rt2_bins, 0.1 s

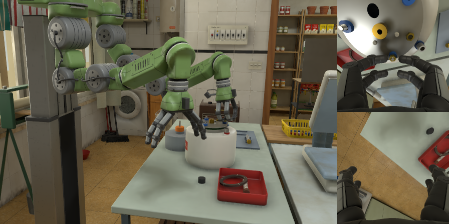R 506 -376 229, 0 1 -100, 76 66 0, 126, tips 19 -85 140, 18 85 140, -18 85 140, -18 -85 140. L 658 61 189, 19 -6 -98, 33 94 0, 20, tips 19 18 130, 18 -18 130, -18 -18 131, -18 18 130. Base. Camera 646 -1235 503, -19 96 -21, 98 19 1

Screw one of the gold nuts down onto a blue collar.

0 128 128 128 128 128 128 0 128 128 128 128 128 128 128 128 128 128 128 128 128 131 128 127 128 169 214 128 128 128 128 128 128 128 128 128 128 128 128 128 128 128
